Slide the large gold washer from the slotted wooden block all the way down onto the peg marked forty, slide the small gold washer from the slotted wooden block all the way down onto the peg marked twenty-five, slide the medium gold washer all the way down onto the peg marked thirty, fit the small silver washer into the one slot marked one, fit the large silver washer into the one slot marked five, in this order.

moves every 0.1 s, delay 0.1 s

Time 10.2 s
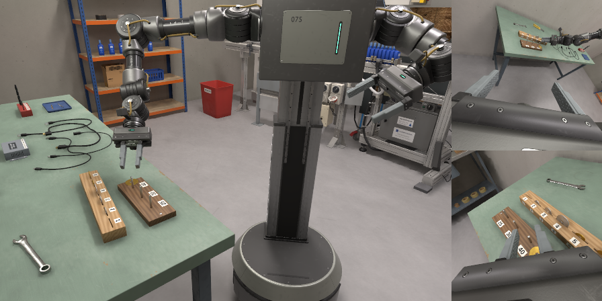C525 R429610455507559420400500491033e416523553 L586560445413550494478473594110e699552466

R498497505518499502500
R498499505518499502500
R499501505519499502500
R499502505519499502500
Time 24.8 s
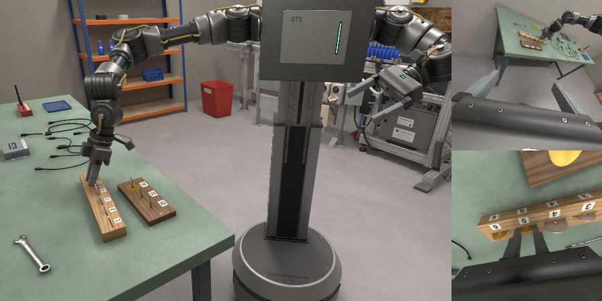C525 R397624454468593480553500415024e420532523 L586560445413550494478473594110e699552466

R501485500500499500500
R504475498501493501500
R509471496502485504500
R515474493503472508500
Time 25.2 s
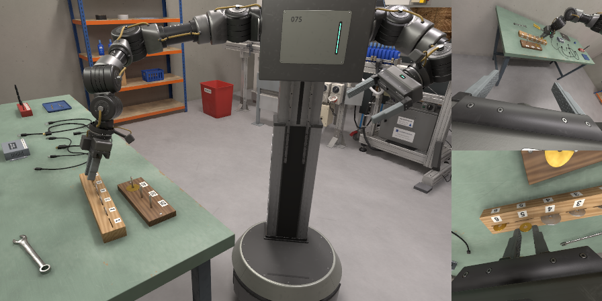C525 R400614453468592477565504424024e419529526 L586560445413550494478473594110e699552466

R520481490504461511500
R522486489505455514500
R523490489505454516500e498493510
R523493489505453518500
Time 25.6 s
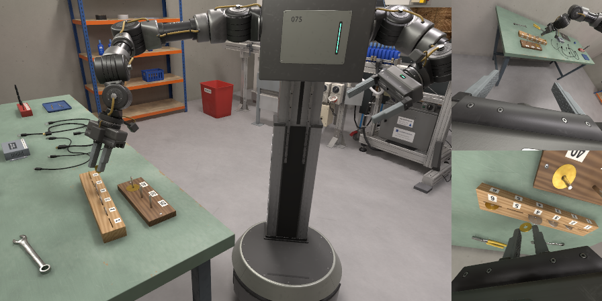C525 R408609449468588464593522470024e418526531 L586560445413550494478473594110e699552466

R523494489505454520500
R522495490505455522500
R523496489505455524500
R522497489504456526500
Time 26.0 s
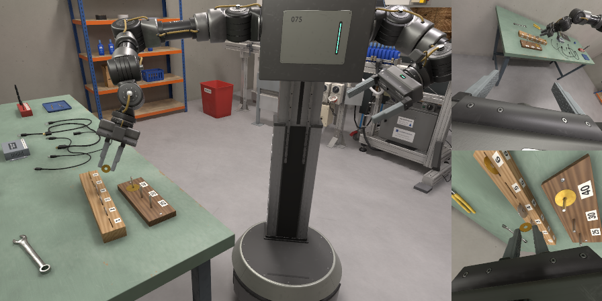C525 R417607445470581450581549532024e417525534 L586560445413550494478473594110e699552466

R522498489504457528500
R522499490504458530500
R523499490503459531500
R523500489503460533500e500504501
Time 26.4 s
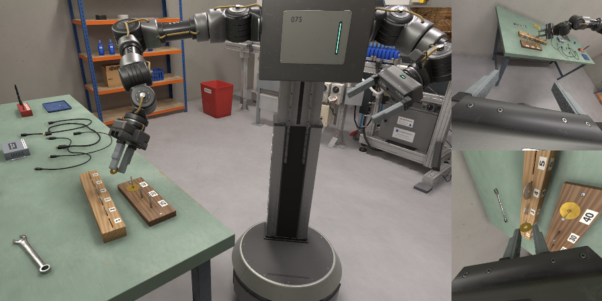C525 R427606440472572436524569568024e417527536 L586560445413550494478473594110e699552466

R523501489503462534500e501505497
R523501489502464536500e502508494
R523502490502465538500
R523503489502466539500
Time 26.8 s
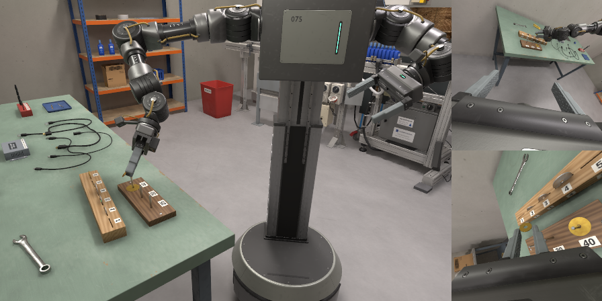C525 R436607436475561425454561565024e418530534 L586560445413550494478473594110e699552466

R523505489501467540500
R522507489500471539500
R520509490500474537500
R518514491500480531500
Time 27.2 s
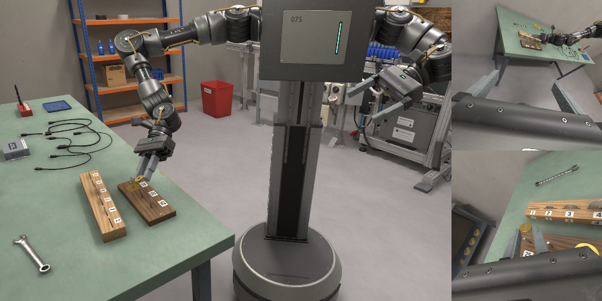C525 R445609432479549415408520535024e420538528 L586560445413550494478473594110e699552466

R515518493499486523500
R509517496499492513500e508516485
R503514499
R500508499
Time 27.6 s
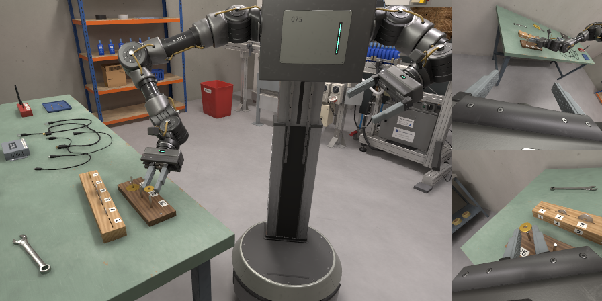C525 R449616430481544412402500521024e424545523 L586560445413550494478473594110e699552466

hold
R500501500
hold
hold
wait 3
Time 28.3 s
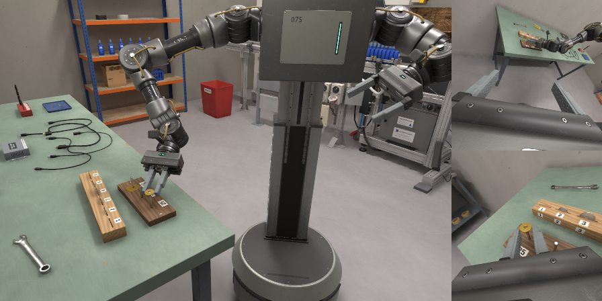C525 R449617430481544412402500522024e424545522 L586560445413550494478473594110e699552466

hold
R501500500
R501502500
R501503500
R500504500
R500504500
R500504500
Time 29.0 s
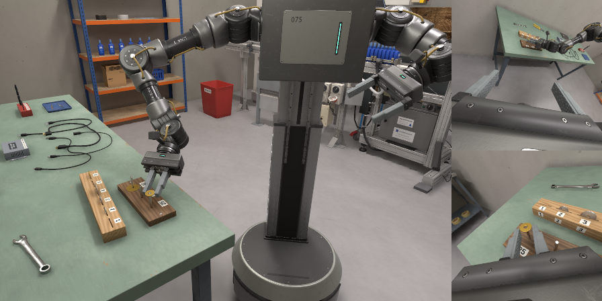C525 R449619430481544412402500522024e424546522 L586560445413550494478473594110e699552466

R500504500
R500505500
hold
hold
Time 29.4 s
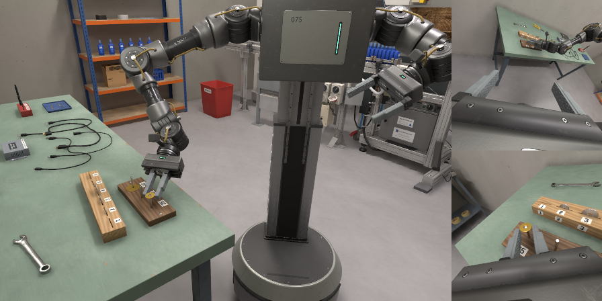C525 R449620430481544412402500521024e425547521 L586560445413550494478473594110e699552466

hold
R500504501505500499500
R501508501510500498500
R501509501514500497500
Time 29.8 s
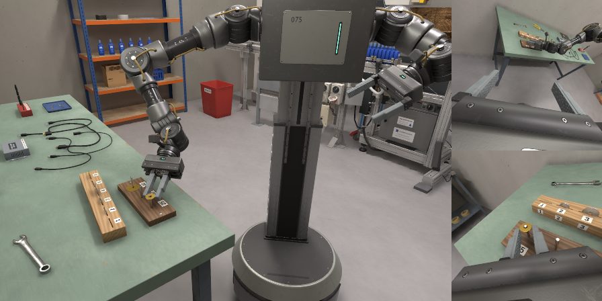C525 R449622430481548414402500522024e424545521 L586560445413550494478473594110e699552466

R501508501516500496500
R500506501518500495500
R500504501518500495500
R500503502518500496500
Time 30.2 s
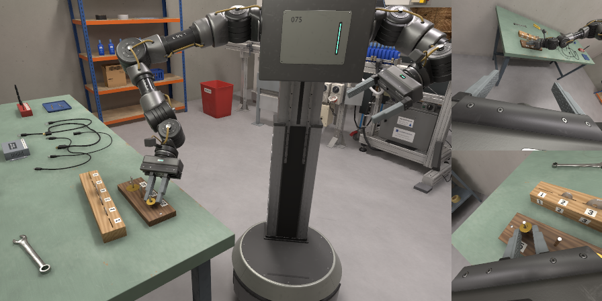C525 R449625430484566427402501522024e423538519 L586560445413550494478473594110e699552466

R500502502516500497500
R500501501510500498500
hold
R500500500501500500500
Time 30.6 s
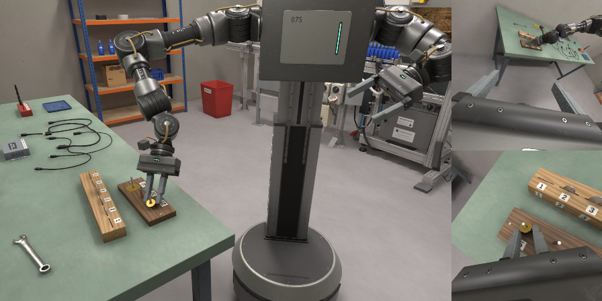C525 R449626431487579440402500522024e424535515 L586560445413550494478473594110e699552466

hold
hold
R501500500500500500510
R501500500500500500507
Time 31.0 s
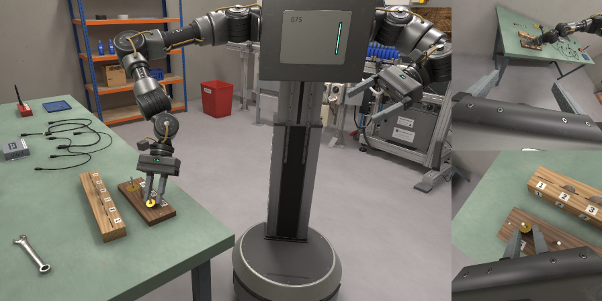C525 R449626431487579440402500522024e424535515 L586560445413550494478473594110e699552466

hold
hold
hold
hold
R500489500
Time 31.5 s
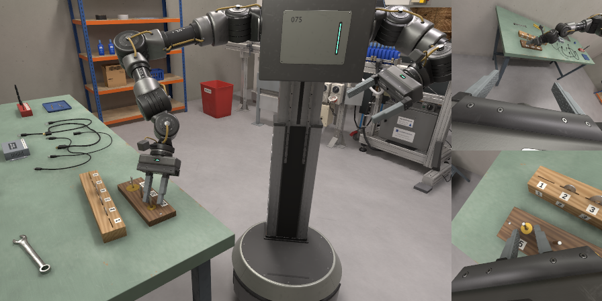C525 R449626431487579440402500522031e424535515 L586560445413550494478473594110e699552466

R498478502500502499500
R492471506499511493500
R486473512499522486500e492482514
R480477516498533479500
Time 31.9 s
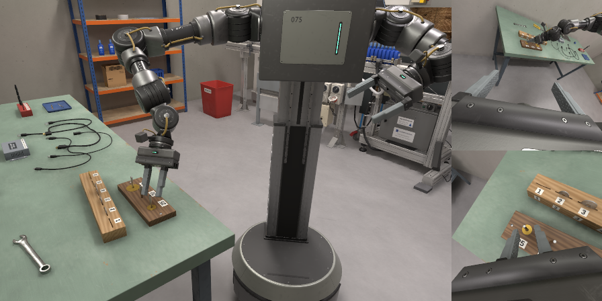C525 R447617432486579441405507532031e421530519 L586560445413550494478473594110e699552466

R477485518497540475500
R475490519496545474500
R475493518496546474507
R476494518495547475500
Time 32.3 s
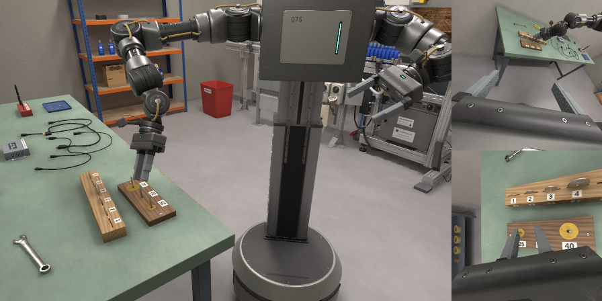C525 R438611439481582446445536575031e419526526 L586560445413550494478473594110e699552466

R476495518494548476500
R476496518494548477500
R476497519493548477500
R476498518492548478500e498495511
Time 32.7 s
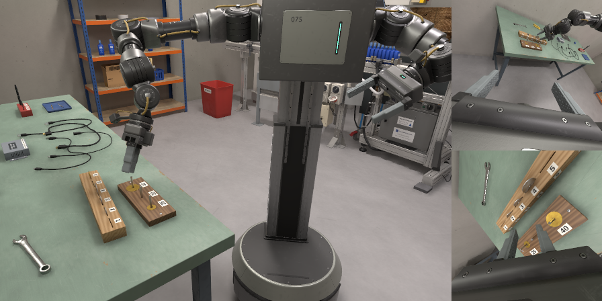C525 R428609447477586454517550585038e418525531 L586560445413550494478473594110e699552466

R476499518492549480500e498494508
R476499517491548481500
R476500518491549482500
R476501518490549483500
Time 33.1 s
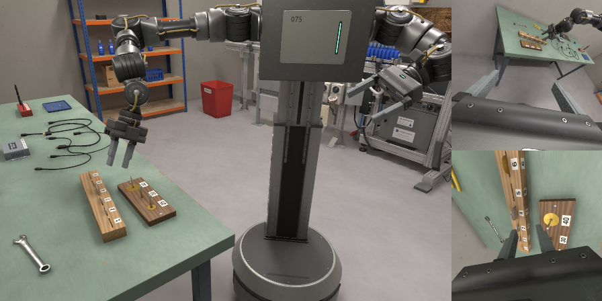C525 R418608454472588461578544544038e417523536 L586560445413550494478473594110e699552466

R477502517490549484500
R475503518489550485500
R475502517488550486500
R475504517488548488500
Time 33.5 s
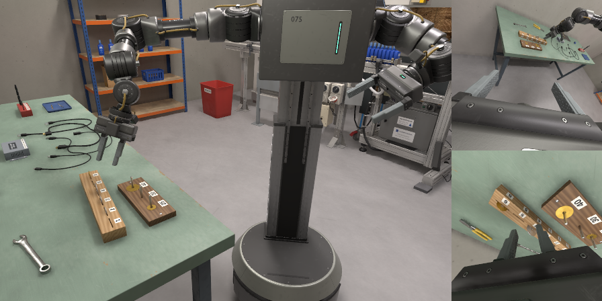C525 R408609461468590469594525475038e417523539 L586560445413550494478473594110e699552466

R475505516489545489500
R477508514490538491500
R480509511492531493500
R485511507495520496500
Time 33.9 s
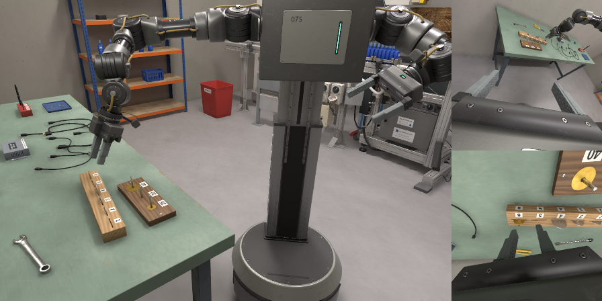C525 R398612467465591476564504423038e416524540 L586560445413550494478473594110e699552466

R490510502497510499500
R495507500499503500500
R498503499
hold
